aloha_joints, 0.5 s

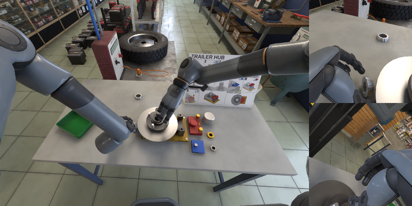R joints 100 55 -125 90 -11 70 38, 450 -64 1024, -7 29 -96, -83 51 21, 32, tips 17 23 124, 26 71 124, 6 71 125, -13 40 66. L joints 105 38 -135 121 -164 58 18, 486 101 896, 30 -54 -79, -81 -57 8, 36, tips 17 -9 124, 27 -80 125, 6 -44 74, -13 -40 66. Torso joints 729. Head -2 49. Camera 128 0 1481, 66 -3 -75, -4 -100 0
[1.826, 0.661, -2.362, 2.119, -2.867, 1.006, 0.306, 0.37, 0.017, -0.009, 0.124, 0.027, -0.080, 0.125, 0.006, -0.044, 0.074, -0.013, -0.040, 0.066, 1.749, 0.954, -2.187, 1.578, -0.191, 1.214, 0.663, 0.33, 0.017, 0.023, 0.124, 0.026, 0.071, 0.124, 0.006, 0.071, 0.125, -0.013, 0.040, 0.066, 0.729, -0.037, 0.851]

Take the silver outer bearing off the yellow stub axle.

[1.791, 0.628, -2.344, 2.075, -2.860, 1.009, 0.299, 0.38, 0.017, -0.010, 0.124, 0.027, -0.082, 0.125, 0.006, -0.044, 0.075, -0.013, -0.040, 0.067, 1.748, 0.954, -2.187, 1.578, -0.192, 1.214, 0.662, 0.33, 0.017, 0.023, 0.124, 0.026, 0.071, 0.124, 0.006, 0.071, 0.124, -0.013, 0.040, 0.066, 0.729, -0.037, 0.850]
